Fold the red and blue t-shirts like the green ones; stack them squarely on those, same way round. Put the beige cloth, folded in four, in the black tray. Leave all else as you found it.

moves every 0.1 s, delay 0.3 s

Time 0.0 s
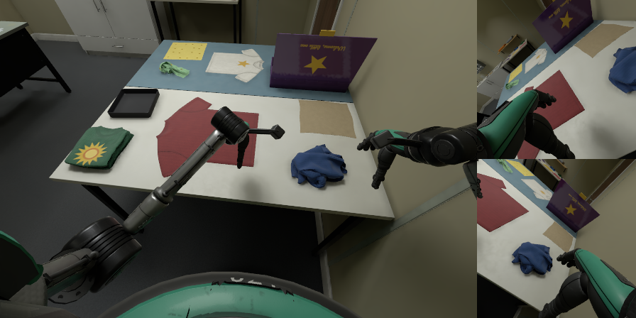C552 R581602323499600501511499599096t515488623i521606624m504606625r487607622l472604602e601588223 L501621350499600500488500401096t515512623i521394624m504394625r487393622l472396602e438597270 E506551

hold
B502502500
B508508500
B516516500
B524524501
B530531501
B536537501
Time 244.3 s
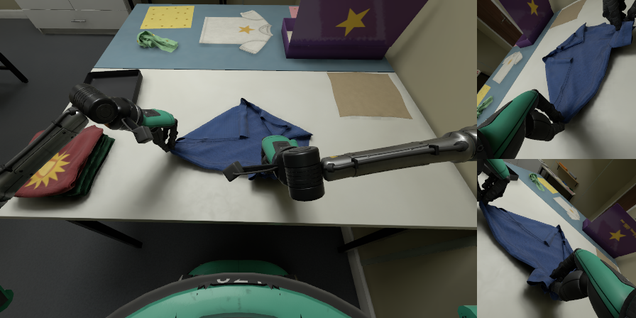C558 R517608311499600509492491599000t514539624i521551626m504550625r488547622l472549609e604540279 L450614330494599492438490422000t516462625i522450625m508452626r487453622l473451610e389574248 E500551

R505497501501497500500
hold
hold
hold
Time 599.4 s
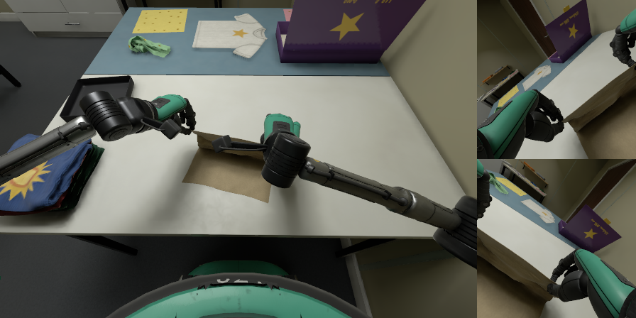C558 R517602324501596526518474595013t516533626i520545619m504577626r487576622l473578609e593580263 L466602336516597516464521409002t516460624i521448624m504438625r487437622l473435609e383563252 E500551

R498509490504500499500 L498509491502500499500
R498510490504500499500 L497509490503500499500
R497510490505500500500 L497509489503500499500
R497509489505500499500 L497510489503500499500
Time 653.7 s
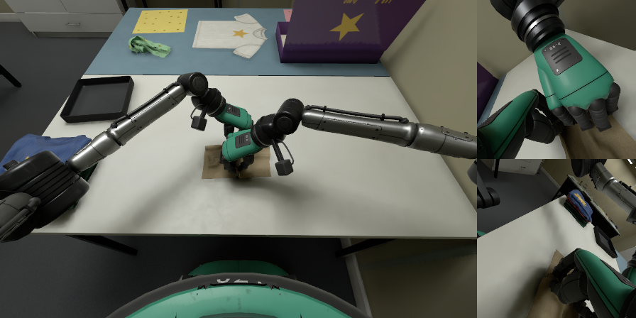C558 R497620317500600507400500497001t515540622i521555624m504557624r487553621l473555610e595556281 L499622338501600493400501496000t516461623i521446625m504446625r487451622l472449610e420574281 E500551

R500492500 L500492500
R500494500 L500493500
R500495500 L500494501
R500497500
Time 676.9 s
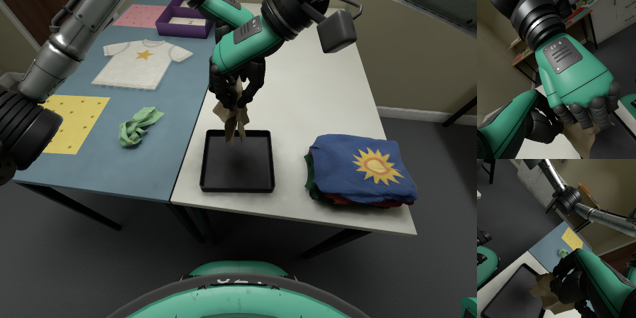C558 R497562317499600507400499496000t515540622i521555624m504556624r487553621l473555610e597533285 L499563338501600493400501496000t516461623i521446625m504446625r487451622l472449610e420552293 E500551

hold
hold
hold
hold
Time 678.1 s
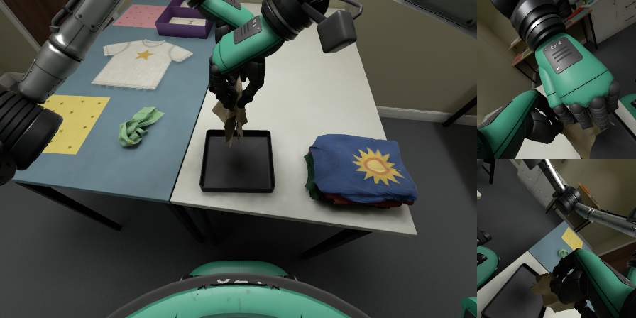C558 R497562317499600507400499496000t515540622i521555624m504556624r487553621l473555610e597533285 L499563338501600493400501496000t516461623i521446625m504446625r487451622l472449610e420552293 E500551

R497507497500501502500 L497507497500501502500
R496508497500501502500 L497508497500501502500
R496509497500501502500 L497509497500501502500
R496509497500500502500 L496509497500500502500
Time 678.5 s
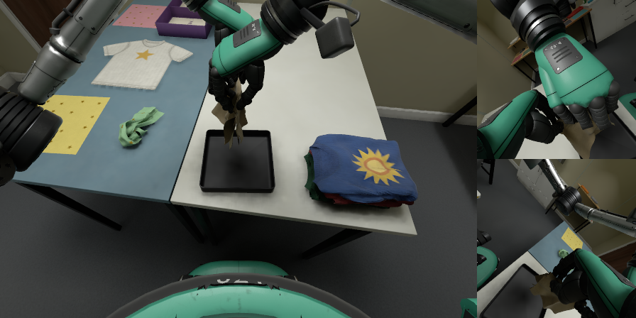C558 R497563316498600507400498497000t515540622i521555624m504556624r487553621l473555610e597534285 L498565338500600493400500496000t516461623i521446625m504446625r487451622l472449610e419552293 E500551

R496510496500500503500 L496510497500500503500
R495511496500501503500 L496511496500501503500
R495512496500501503500 L496512496500501503500
R495512497500501503500 L495512497500501503500
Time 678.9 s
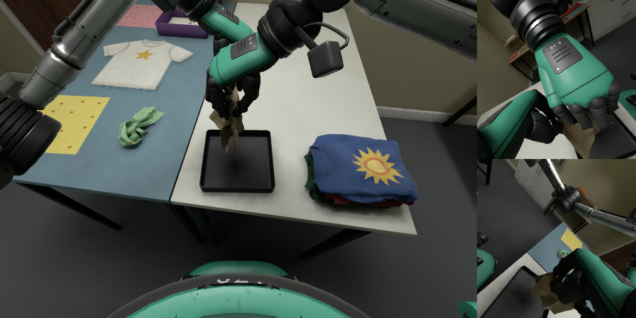C558 R495567315495600507400495497000t515540622i521555624m504556624r487553621l473555610e598536285 L497568337497600493400496497000t516461623i521446625m504446625r487451622l472449610e418553292 E500551

R495512497500501504500 L495513498500501504500
R494513498500501504500 L495514498500501504500
R495514498500501504500 L495514498500501503500
R495515498500500504500 L495514498500501503500
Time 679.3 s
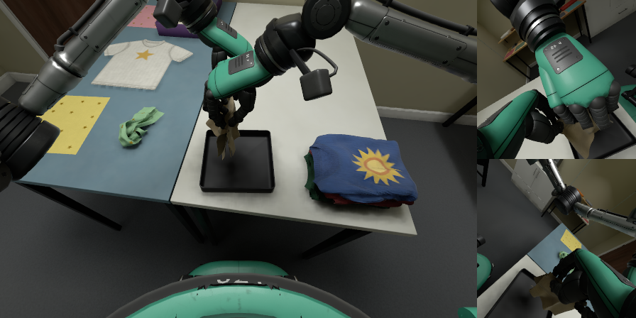C558 R493572314491599507400491499000t515540622i521555624m504556624r487553621l473555610e598539284 L495573335492599493400492499000t516461623i521446625m504446625r487451622l472449610e417555291 E500551

R494515499500500504500 L494515499500500504500
R494515499500500504500 L494515500500500505500
R493515500500501505500 L493515500500500505500
R493516500500500505500e501508497 L493515500500500505500
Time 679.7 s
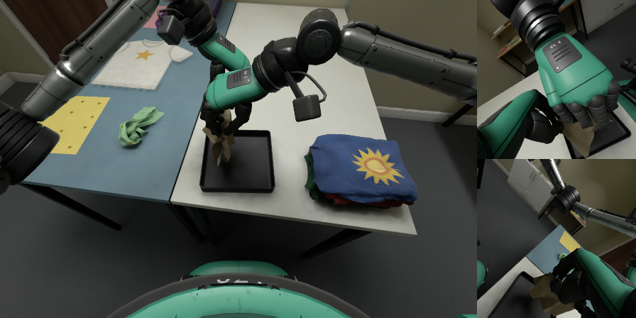C558 R490579313485599507401485500000t515540622i521555624m504556624r487553621l473555610e599544282 L492580335486599493401486500000t516461623i521446625m504446625r487451622l472449610e416556290 E500551

R494516500500500505500 L493516500500500505500
R494515499501500505500 L494515500500500505500
R496515499500500505500 L495516499500500505500
R497515499500500505500 L497515500500500504500
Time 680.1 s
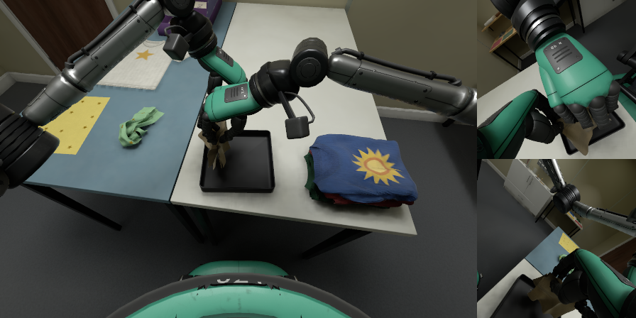C558 R487585313478597506402478500000t515540622i521555624m504556624r487553621l473555610e599548281 L489586335479598493402479500000t516461623i521446625m504446625r487451622l472449610e415557289 E500551

R500515500500500504500 L499515500500500504500
R501515500500500503500 L501515500500500504500
R503515500500500503500 L503514499500500503500
R504514499t501504499 L504513500500500502500
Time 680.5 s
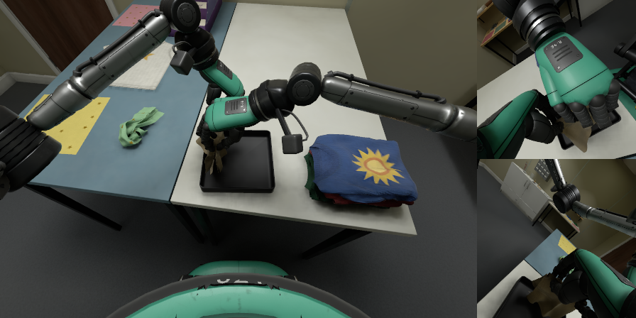C558 R486590313472596507404472500000t515540622i521555624m504556624r487553621l473555610e599551280 L487592335474596493403474500000t516461623i521446625m504446625r487451622l472449610e415558289 E500551

R505512499500500502500 L505512500
R505510499 L505511500500500501500
R507509500500500501500 L507509500501500501500
R508508500 L508508500
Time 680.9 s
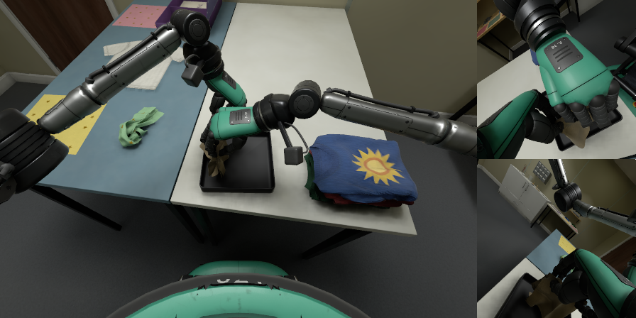C558 R487597313469595507405469500000t515541622i521555624m504556624r487553621l473555610e601556276 L489598335470595492405470500000t516461623i521446625m504446625r487451622l472449610e418560289 E500551

R508507500m501498500 L508507499500500501500
R508505500500500501500 L508506500
R508504500i500496499 L508504500
R508504499t501505499r500499500l500499500 L508503500
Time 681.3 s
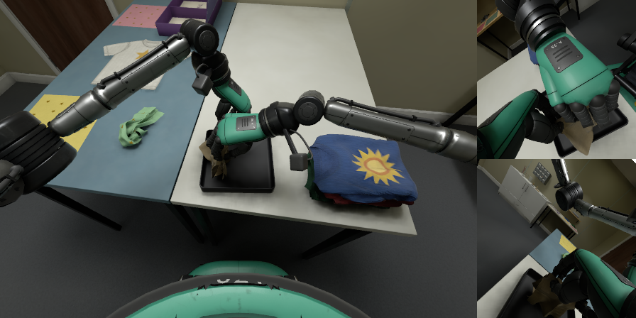C558 R489600313468594507405468500000t515541622i521555624m504556624r487553621l473555610e602557274 L491602335469595493405469500000t516461623i521446625m504446625r487451622l472449610e419561289 E500551

R505502499 L505502500
hold
Ri500495499m500497499r500499500
Rl500499500
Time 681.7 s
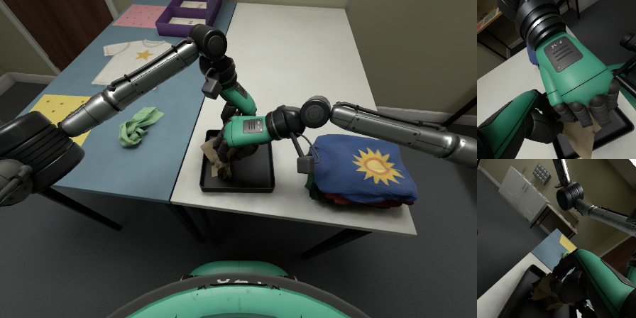C558 R493602313467594507406467500000t515540622i521555624m505556625r487552621l473554610e604557272 L494604335468595493405468500000t516461623i521446625m504446625r487451622l472449610e423562290 E500551

Rt501506498
Rm500497499r500498500
Rt501507498i499495498
R501500500l500499500 L501500500
R503500500 L503500500500500501500
R506500500500500501500 L506500500
R508500499 L508500500
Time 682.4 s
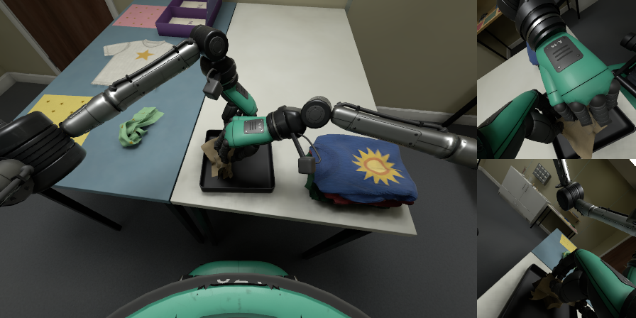C558 R493602313467594507406467500000t515540623i521555625m504555625r487551622l472553610e604557272 L495604335469595493405468500000t516461623i521446625m504446625r487451622l472449610e423562290 E500551

R509501499 L509501500500500501500
R509501499500500501500 L509501500
R509502500 L509502500500500501500
R509503500500500501500 L509503500
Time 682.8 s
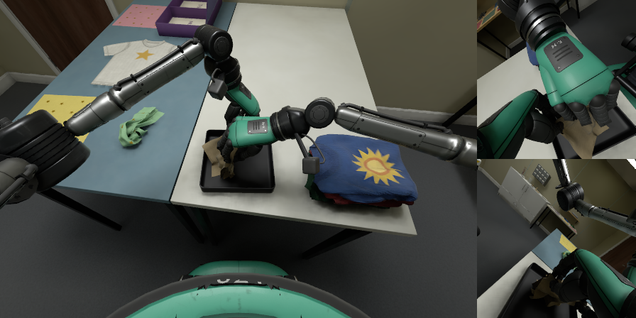C558 R495602313466594507406466500000t515540623i521555625m504555625r487551622l472552610e606557270 L496604335468594493405468500000t516461623i521446625m504446625r487451622l472449610e425562290 E500551

R509504499500500501500 L509503500500500501500
R509504500500500501500 L508504500
R507504500 L507504500501500501500
R505504500500500501500 L506504500
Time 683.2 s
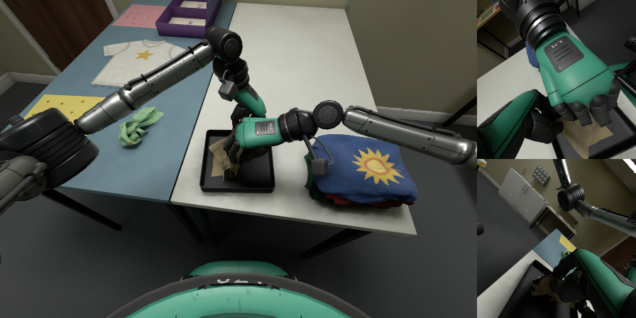C558 R498603313465593507406465500000t515540623i521555625m504555625r487551622l472552610e608557268 L500605335466594493406466500000t516461623i521446625m504446625r487451622l472449610e428562291 E500551

R504502499 L503502500500500501500
R502501499
hold
L500500500
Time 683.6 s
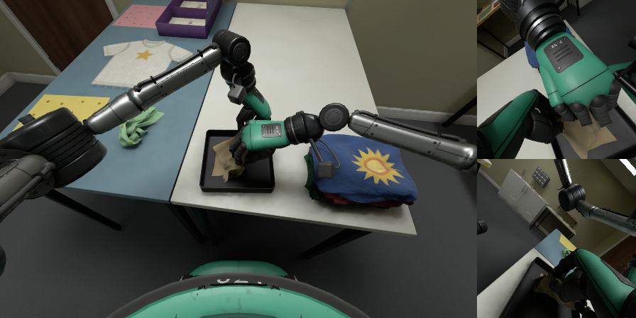C558 R501605313463593507407463500000t515540623i521555625m504555625r487551622l472552610e609558265 L503606335465593493406465500000t516461623i521446625m504446625r487451622l472449610e431562292 E500551

hold
hold
hold
hold
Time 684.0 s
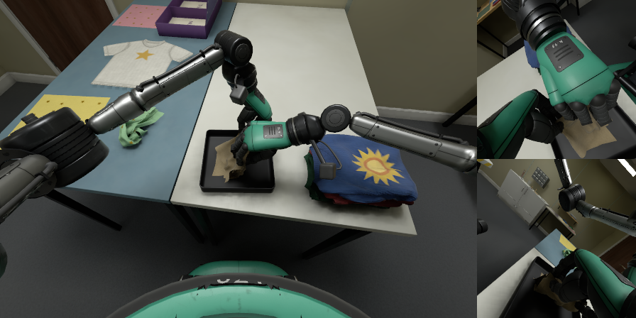C558 R502605313463593507407463500000t515540623i521555625m504555625r487551622l472552610e609558265 L503607335465593493407465500000t516461623i521446625m504446625r487451622l472449610e431562292 E500551

R501501500 L502501500
R502503500 L503503500
R504505500 L504505500
R505506499500500501500 L503506500
R505506499 L504506500500500501500
R504507499e502499498 L504507500
R504508500 L505507500
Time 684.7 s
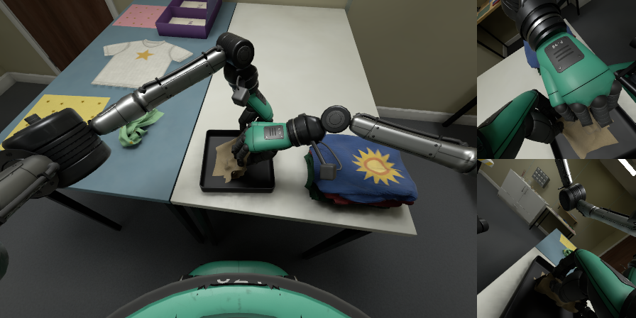C558 R503606313463593507407463500000t515540623i521555625m504555625r487551622l472552610e610558264 L505608335465593493407464500000t516461623i521446625m504446625r487451622l472449610e433562292 E500551

R504508500500500501500 L505509500
R504508500 L505509500
R505509499 L504509500500500501500
R505509499 L504508500e503499501
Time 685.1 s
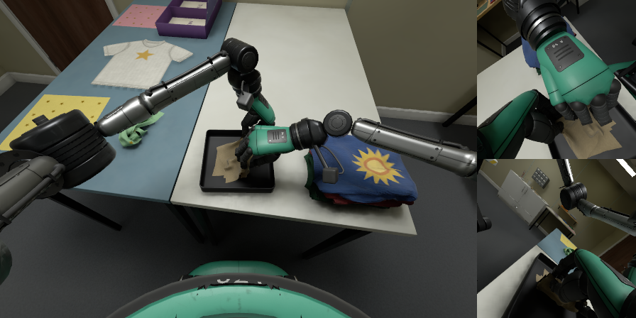C558 R504609313463593507407463500000t515540623i521555625m504555625r487551622l472552610e610558263 L506611335464593493407464500000t516461623i521446625m504446625r487451622l472449610e434563292 E500551

R504509499 L504509500
R503508500 L504508500
R503508500 L503508500
R503508500 L503507500
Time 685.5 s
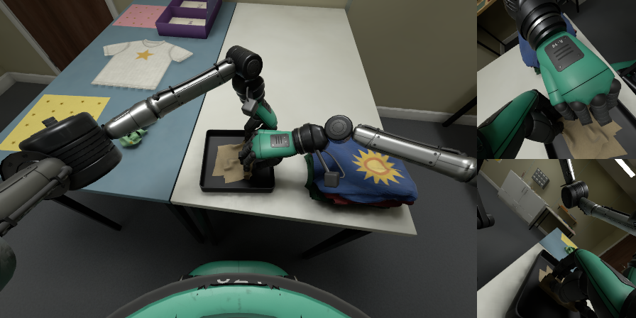C558 R506613313462592507408462500000t515540623i521555625m504555625r487551622l472552610e611560262 L508614335463593492407463500000t516461623i521446625m504446625r487451622l472449610e436563292 E500551

R503507499 L502507500
R502505499 L502506500
R502504500 L502505500
hold
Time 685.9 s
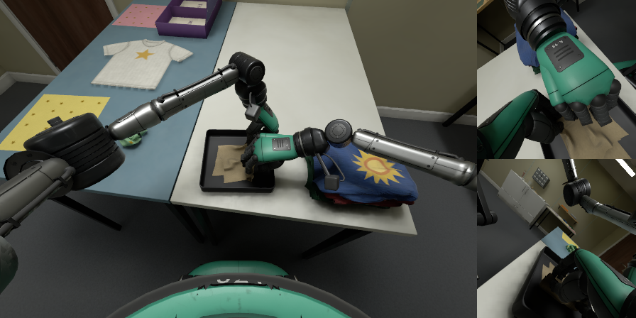C558 R508616313462592507408462500000t515540623i521555625m504555625r487551622l472552610e610561261 L509618335463593493407463500000t516461623i521446625m504446625r487451622l472449610e438564292 E500551

hold
R500500499
hold
hold
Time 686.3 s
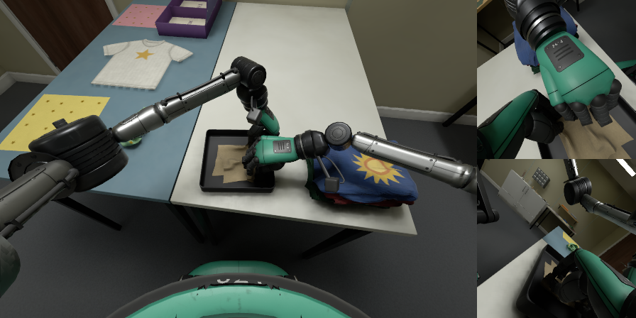C558 R508618313462592507408462500000t515540623i521555625m504555625r487551622l472552610e610562260 L510620335463593493407463500000t516461623i521446625m504446625r487451622l472449610e439565291 E500551

hold
R500499500t501506498i500496499m500498499r500501500l500501500 L500499500t500493497i500504498m500501499r500499500l500499500
R500498500t501499500i500501500m500502500r500506500l500505500 L500498500t500500499i500498499m500496500r500493500l500495500
Rt500491501i500508500m500507500r501510500l500512500 Lt499508501i500492500m500491501r500489500l499487500
Rt500489501i500510500m500509500r500514500l500510500 Lt499511502i500490501m500490501r500485501l500489500
Rt500490501r500508500l501506499 L500499500i500491501r500490500l500494499
Rr500505500l500506500 Li500496500l501495500
Rt500498500 Lr500498499l500496500
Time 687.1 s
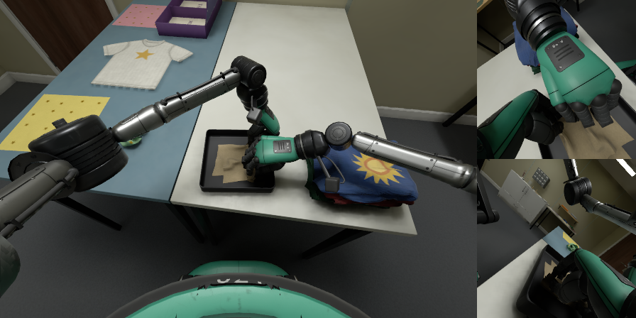C558 R508618313462592507408462500008t515536624i521559625m504560625r487558622l472560610e610561260 L510619335463593493407463500008t515464623i521441625m504440625r487443622l472440610e439565291 E500551

R500499500
R501497500 L501498500
R503495500 L503496500500500499500
R504494500500500499500 L504493499
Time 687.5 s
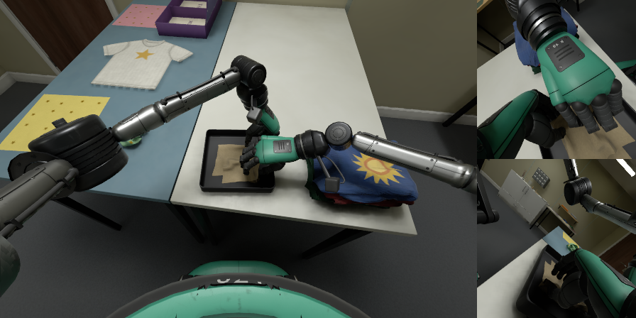C558 R508618313462592507408462500021t515529624i521565625m504565625r487565622l472566609e611561260 L510619335463593493407463500021t515471625i521435625m504435626r487435622l473434609e439564291 E500551

R504493500 L505492499
R504492500 L505491500
R505491500500500499500 L505491500500500499500
R505490500 L505490500
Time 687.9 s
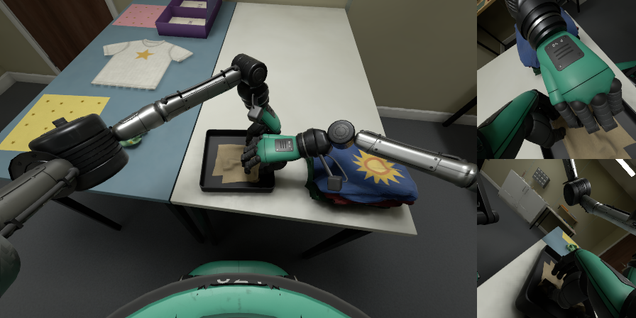C558 R509616313462592507407462500021t515529624i521565625m504565625r487565622l472567610e611561260 L511618335464593493407464500021t515471625i521435625m504435626r487435621l472433609e439564292 E500551

R505489499500500499500 L504489500500500498500
R504489499500500498500 L504489501500500498500
R503489499500500497500 L503489502500500497500
R503488499500500496500 L503488502500500497500
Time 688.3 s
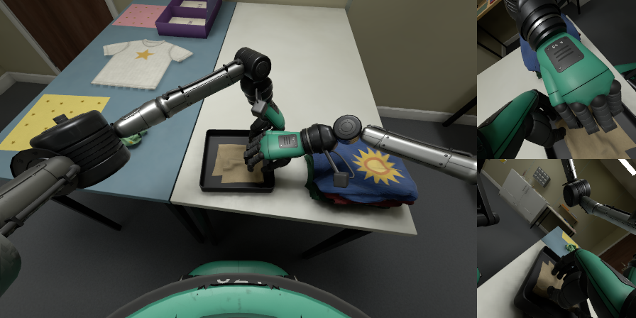C558 R511612313464593507407463500021t515529624i521565625m504565625r487565622l472567610e613558259 L513614335465593493406465500021t515471625i521435625m504435626r487435621l472433609e440563292 E500551

R503488498500500496500 L502488503500500496500
R502489498500500497500 L502488503500500497500
R501490497500500497500e502491502 L502489503500500497500
R501490497500500497500e502491502 L502490503500500497500
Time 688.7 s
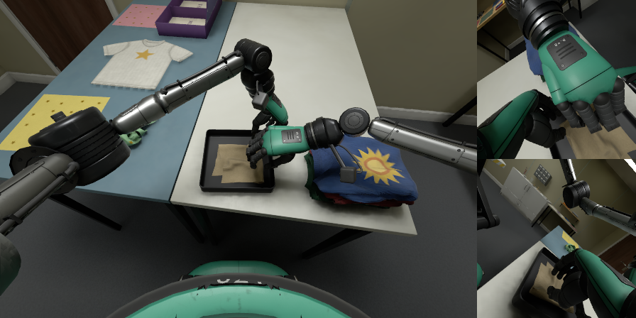C558 R513608313468594507405468500021t515529624i521565625m504565625r487565622l472567610e614555259 L515609335469595493405469500021t515471625i521435625m504435626r487435621l472433609e440562293 E500551

R501490497500500497500e502492502 L501491503500500497500
R501493498 L500493503
R500494499500500499500 L500494503500500499500
R500495499 L501496502500500499500
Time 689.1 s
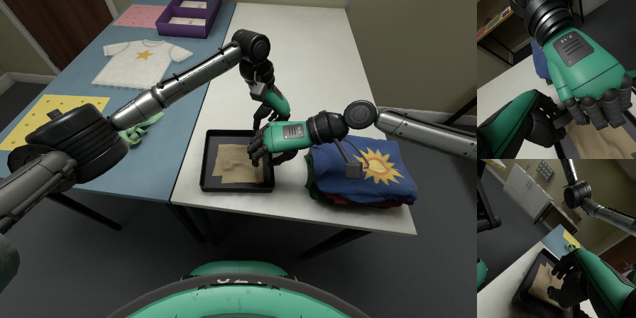C558 R514604312471595507404471500021t515529624i521565625m504565625r487565622l472567610e615552259 L516605337472596493404472500021t515471625i521435625m504435626r487435621l472433609e440561293 E500551

hold
hold
hold
R499501500499500498500t500502500i500498500m500497500r500496500l500496500 L497501499500500499500t500495499i500502500m500503499r500502500l500503500
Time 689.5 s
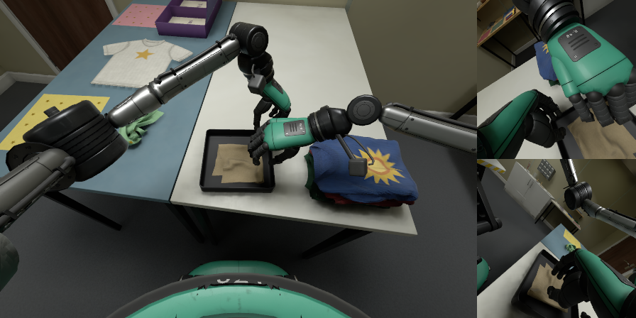C558 R514601311473596507404473500021t515529624i521565625m504565625r487565622l472567610e616550259 L516603338474596493403474500021t515471625i521435625m504435626r487435621l472433609e440560294 E500551

R498502500499500497500t500504500i500496500m500495500r500494500l500494500 L495502498500500497500t500493499i500504500m500506499r500505500l500505500
R496503500499500496500t500504500i500496500m500495500r500494500l500494500 L493503497500500496500i500504500m500505500l500506500
R496503500499500496500t500504500i500496500m500495500r500494500l500494500 L493503497500500496500t500496500i500504500m500504500r500505500l500506500
R496504500499500496500t500503500i500496500m500495500 L493504497500500496500t500497500i500504500m500504500r500505500
